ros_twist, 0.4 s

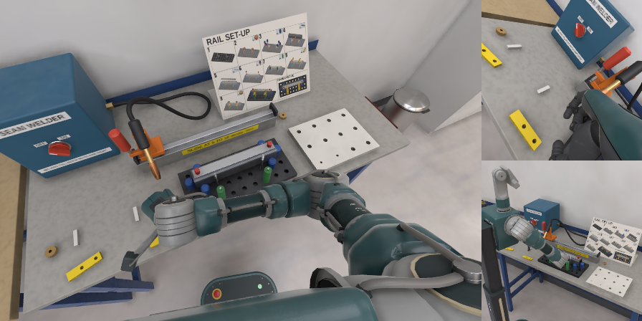R 313 165 107, 0 0 -100, 76 65 0, 22, tips 16 21 107, 17 73 108, 6 44 74, -10 40 66, -22 39 60. Base. Head -9 59. Camera 119 -12 701, 50 -8 -86, -15 -99 0

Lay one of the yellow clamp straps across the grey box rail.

twist: {linear: {x: -0.027, y: 0.061, z: -0.051}, angular: {x: 0.00, y: -0.02, z: -0.67}}
gripper: {position: 0.022}
thumb: {thumb_x: 0.000, thumb_y: 0.000, thumb_z: 0.000}
index: {index_x: 0.000, index_y: 0.000, index_z: 0.000}
middle: {middle_x: 0.000, middle_y: 0.000, middle_z: 0.000}
ring: {ring_x: 0.000, ring_y: 0.000, ring_z: 0.000}
little: {little_x: 0.000, little_y: 0.000, little_z: 0.000}
cmd_vel: {linear: {x: 0.000, y: 0.000}, angular: {z: 0.000}}
head: {pan: 0.00, tilt: 0.00}
